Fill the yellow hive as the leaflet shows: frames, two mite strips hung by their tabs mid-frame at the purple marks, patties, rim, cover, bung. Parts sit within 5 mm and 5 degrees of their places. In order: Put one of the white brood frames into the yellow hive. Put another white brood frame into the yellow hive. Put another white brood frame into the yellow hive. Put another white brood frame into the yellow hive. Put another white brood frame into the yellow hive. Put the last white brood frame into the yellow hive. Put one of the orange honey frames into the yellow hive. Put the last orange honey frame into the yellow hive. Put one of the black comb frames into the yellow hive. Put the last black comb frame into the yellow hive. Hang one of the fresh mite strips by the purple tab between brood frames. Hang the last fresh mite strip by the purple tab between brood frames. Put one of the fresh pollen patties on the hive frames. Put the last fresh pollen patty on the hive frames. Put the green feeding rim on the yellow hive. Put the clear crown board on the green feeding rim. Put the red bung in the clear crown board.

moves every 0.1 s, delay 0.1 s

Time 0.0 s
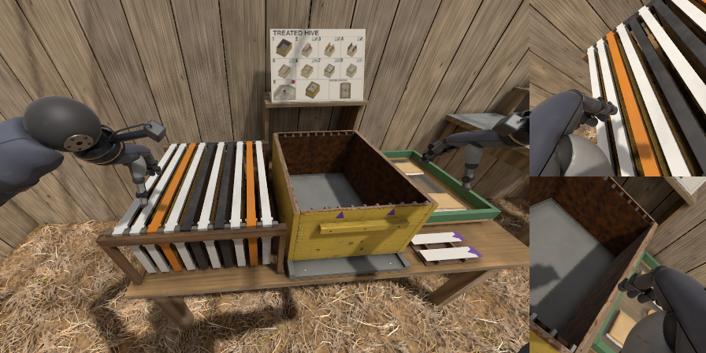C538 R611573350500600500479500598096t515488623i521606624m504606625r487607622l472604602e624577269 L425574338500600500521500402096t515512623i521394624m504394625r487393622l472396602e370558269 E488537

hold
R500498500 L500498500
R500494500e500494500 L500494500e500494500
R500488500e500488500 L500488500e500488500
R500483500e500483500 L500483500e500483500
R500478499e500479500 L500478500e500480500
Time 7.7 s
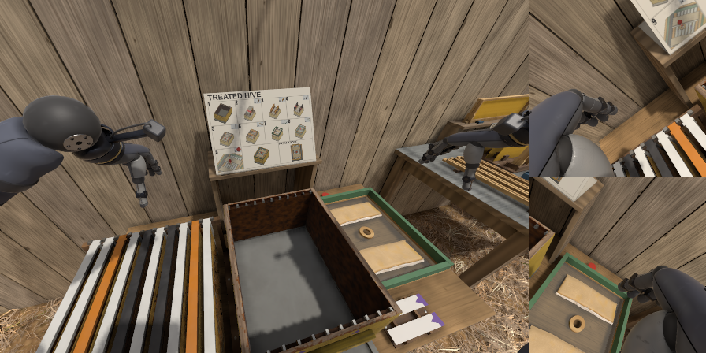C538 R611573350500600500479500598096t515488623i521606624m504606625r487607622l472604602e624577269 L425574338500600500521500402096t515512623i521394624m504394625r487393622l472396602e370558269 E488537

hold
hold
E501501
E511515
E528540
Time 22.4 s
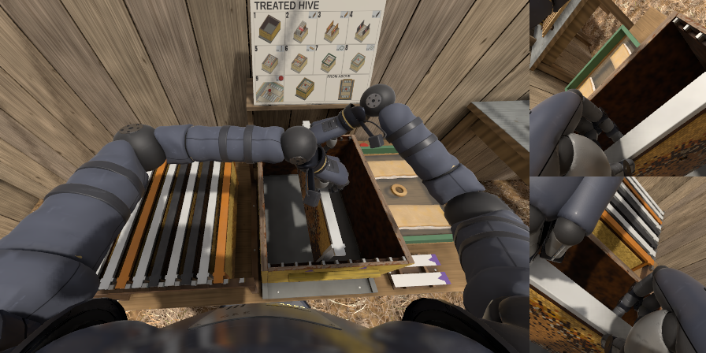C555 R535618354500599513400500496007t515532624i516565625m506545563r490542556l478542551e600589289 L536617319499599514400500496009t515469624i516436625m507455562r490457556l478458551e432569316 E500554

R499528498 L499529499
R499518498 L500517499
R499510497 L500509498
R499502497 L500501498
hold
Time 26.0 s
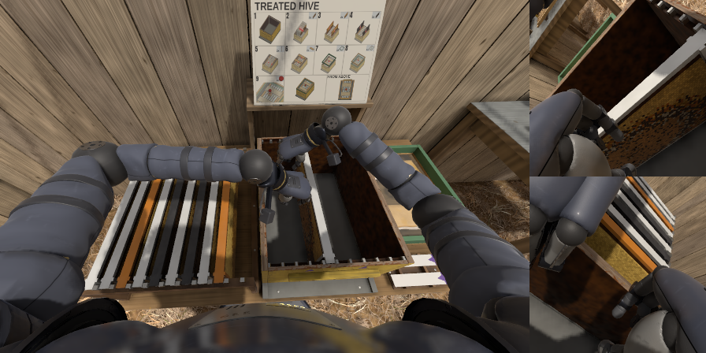C555 R511628351500599513400501495015t515525624i515568625m507543572r490540564l478539558e588597294 L512627317500599514400500495016t514475624i516432625m506456573r490459565l479460559e409575309 E500554

R446500492 L446500492m500501501
R446500492l500500501 L446500493e451485470
R446500492 L447500493
R447500493 L447500493
R447499493 L447500492
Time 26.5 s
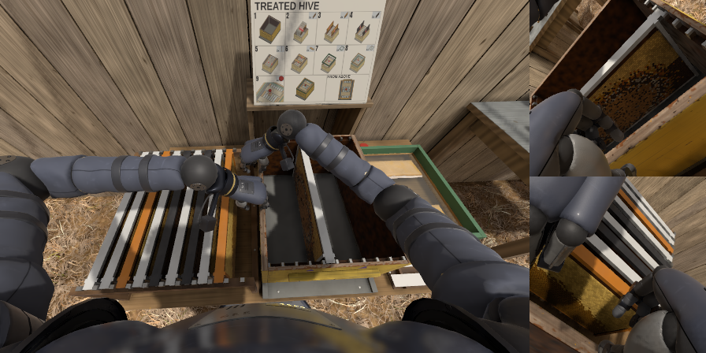C555 R482628347500599513400501495016t515525624i515568625m507543574r490540566l478539559e568599301 L483627313500599514400500495015t514475624i516432625m506457574r490460566l478461560e382569294 E500554

R448499492 L448500493
R449500492 L449501493
R456506493501500501500 L456507494
R467515495e476499500 L467516495
R481520497e489497502 L480520497
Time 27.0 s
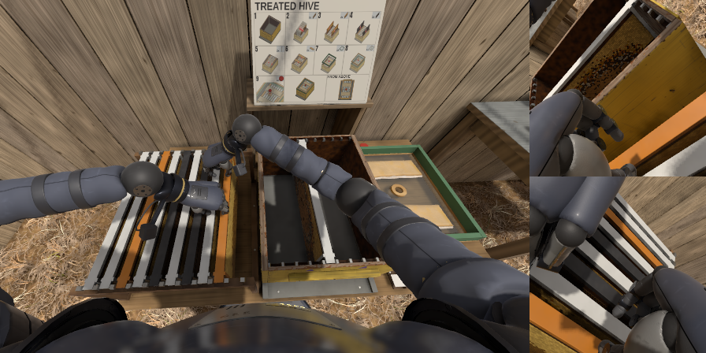C555 R455628343500599514400501495016t515525624i515568625m507543574r490540566l478539560e547598304 L456628309500599514400500495015t514475624i516432625m506457574r490460566l478461560e363562270 E500554

R493518500e498497502 L492518500
R499512500 L499513500
R501506500
hold
hold
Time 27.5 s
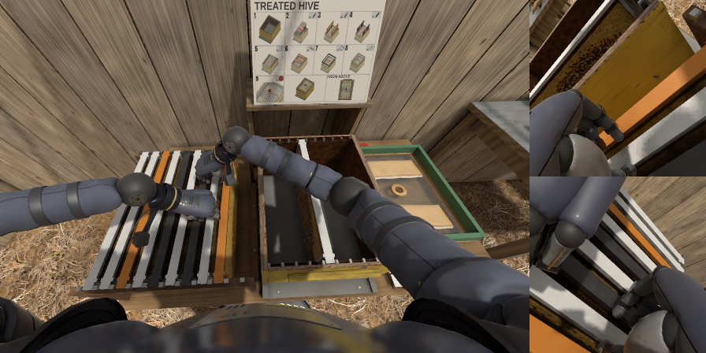C555 R449636343499599514400500495016t515525624i515568625m507543574r490540566l478539560e543597304 L451636308499599514400500495015t514475624i516432625m506457574r490460566l478461560e362563266 E500554

hold
R500506501 L500506501
R500511501 L500512500
R499513500 L500514500
R499512500e501499501 L500512500
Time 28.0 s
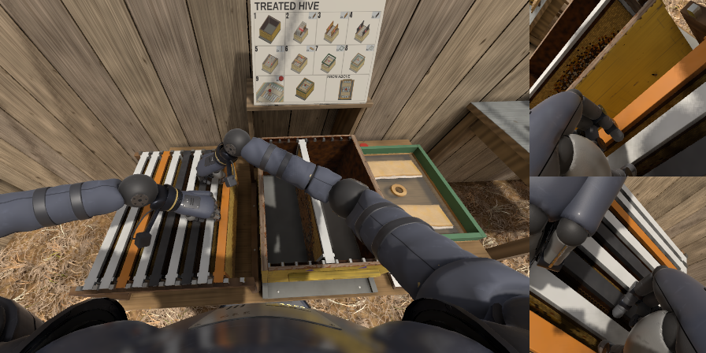C555 R449639343499599514400500495015t515525624i515568625m507543574r490540566l478539560e543598304 L451639308499599514400500495015t514475624i516432625m506457574r490460566l478461560e362564266 E500554

L500508499
R501504500 Li499497501
R501503500i500502501 Lt501502501i499496501
Ri500499501 Lt501499501
Rt500498500i500497500 Lt501497501i500497501
Ri500495500 Lt501500500i500499500
